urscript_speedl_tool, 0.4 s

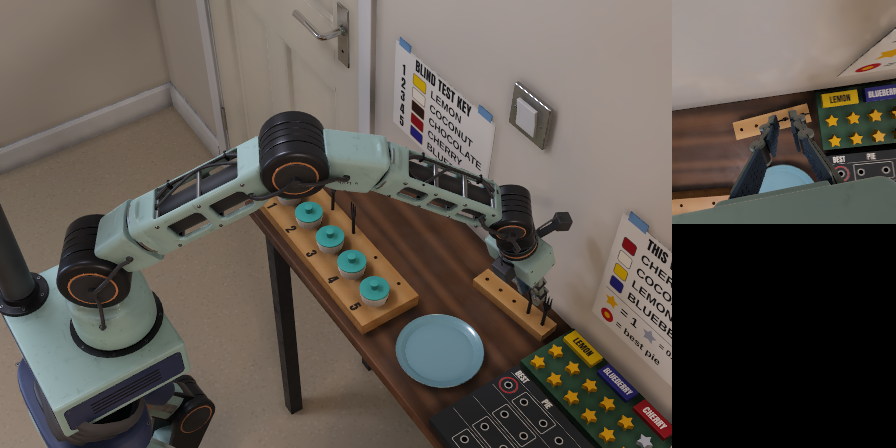R 317 1252 976, 28 94 21, 64 -1 -77, 20. Base. Camera 2164, -1 74 67, 100 2 0

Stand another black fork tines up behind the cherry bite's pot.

speedl(in_tool([0.000, 0.000, 0.003, 0.00, 0.00, 0.00]), a=5)
rq_move(232)
set_base([0.000, 0.000, 0.000])
